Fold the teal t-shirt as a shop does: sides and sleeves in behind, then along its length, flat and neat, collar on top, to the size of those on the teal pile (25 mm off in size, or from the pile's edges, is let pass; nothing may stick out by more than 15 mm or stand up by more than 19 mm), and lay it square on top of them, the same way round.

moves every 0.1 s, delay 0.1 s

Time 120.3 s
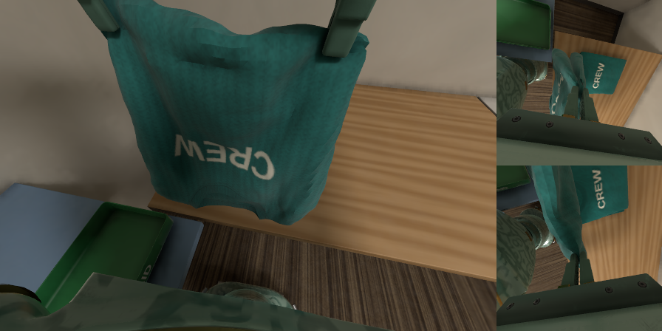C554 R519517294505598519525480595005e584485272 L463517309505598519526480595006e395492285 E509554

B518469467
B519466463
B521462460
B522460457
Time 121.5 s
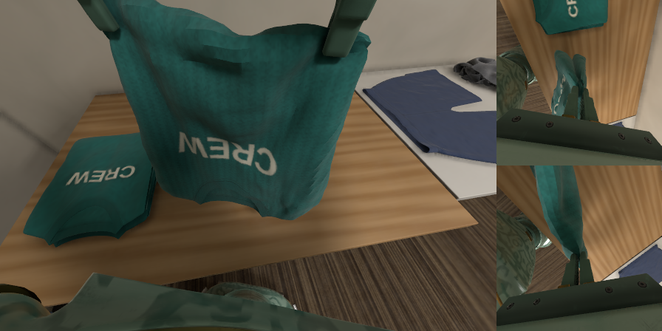C554 R519517294505598519525480595005e583485272 L463517309505598519525480595006e395492285 E509554

B521462460
B520465463
B518469467
B516473470
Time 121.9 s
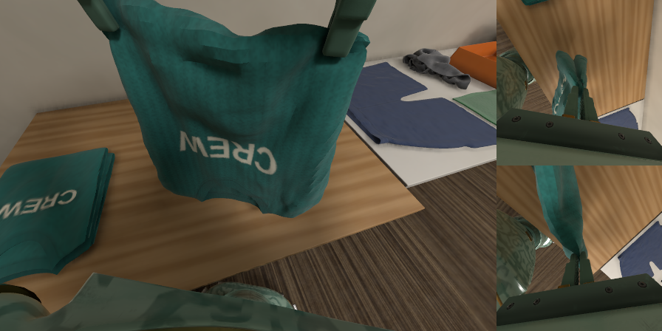C555 R519517294505598519525480595005e583485272 L463517309505598519525480595006e395492285 E509554

B513477475
B511481479
B509486484
B506491490
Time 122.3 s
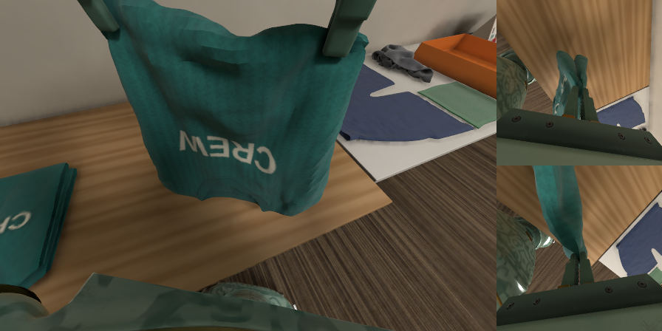C554 R519517294505598519525480595005e583485272 L463517309505598519525480595006e395492285 E509554

B503495495
hold
hold
hold
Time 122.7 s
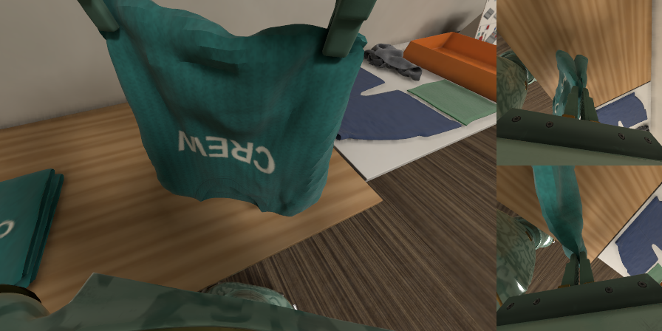C554 R519517294505598519525480595005e583485272 L463517309505598519525480595006e395492285 E509554

hold
hold
hold
hold
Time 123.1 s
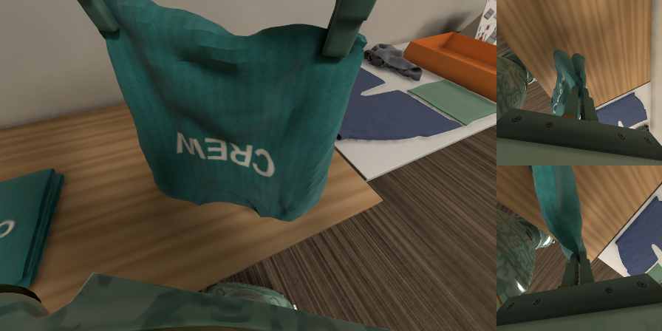C554 R519517294505598519525480595005e583485272 L463517309505598519525480595006e395492285 E509554

hold
hold
hold
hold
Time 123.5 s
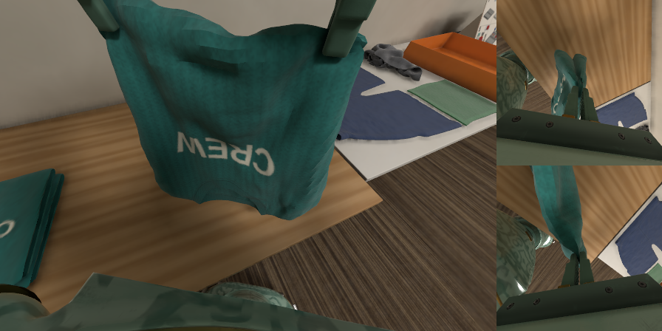C554 R519517294505598519525480595005e583485272 L463517309505598519525480595006e395492285 E509554

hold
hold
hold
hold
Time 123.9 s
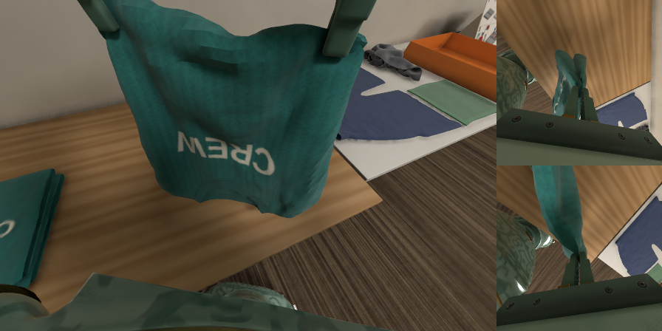C554 R519517294505598519525480595005e583485272 L463517309505598519525480595006e395492285 E509554

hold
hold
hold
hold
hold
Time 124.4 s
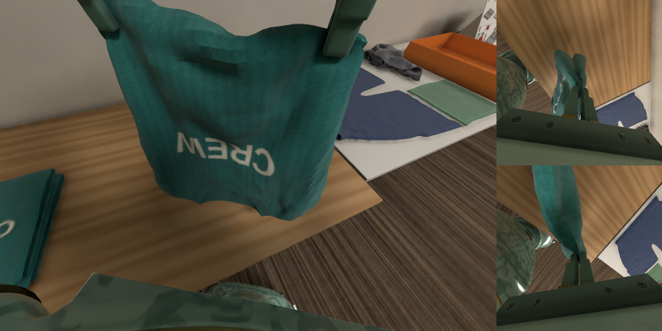C554 R519517294505598519525480595005e583485272 L463517309505598519525480595006e395492285 E509554

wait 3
R498500499500502500500 L499499503500502500500
R495500500499504500500 L497499507499504500500
R491500500498506500500 L495500511499506501500
R489499501498508501500 L494500515498508501500
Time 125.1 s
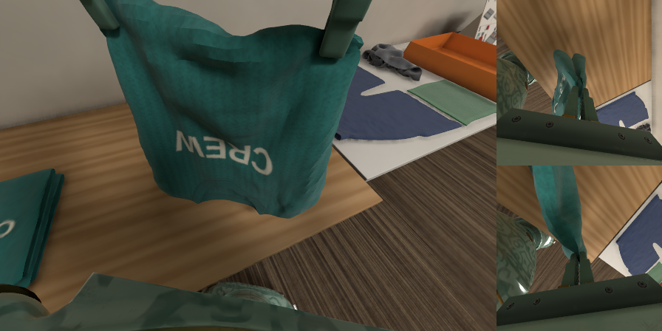C554 R518517294505598519527481594005e582485272 L462516311506598518528481594006e395492285 E509554

R486500501498510501500 L493499520498510501500
R483500501498512501500 L492500523498512501500
R481500502497513501500 L492500525498513501500
R481500502497513502500 L493500525498513501500
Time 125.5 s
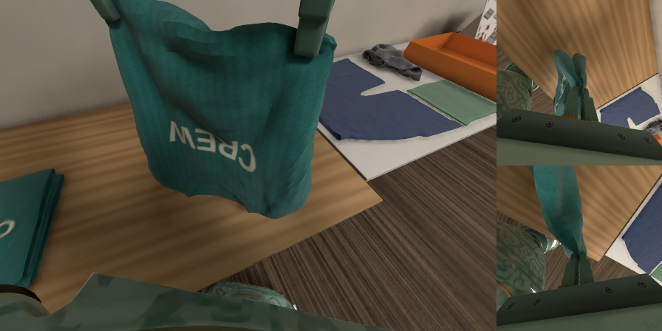C554 R512517295507599514541484590005e575485274 L459517319506599514541484590006e395493286 E509554

R482501502498512502500 L495500524498512502500
R482501502498512502500 L496501524498512502500
R481501503498513502500 L496501524498512501500
R481502504498513502500 L496501524498513501500
